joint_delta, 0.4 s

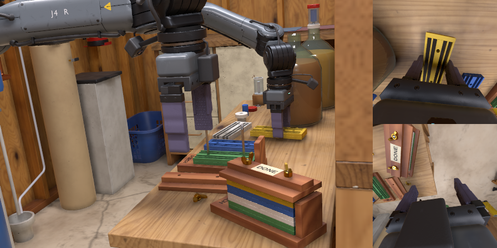R joints -26 16 -11 126 51 -102 -34, 262 -291 926, 0 0 -100, 0 -100 0, 94. L joints -13 25 -10 86 -47 -59 -129, 291 305 743, 0 0 -100, -15 -99 0, 55. Torso joints 661. Base. Camera 495 -854 1111, -38 89 -27, 93 36 -10

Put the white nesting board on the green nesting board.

R500498501498500502497500 L451395613653288353630490 T501 B500500500
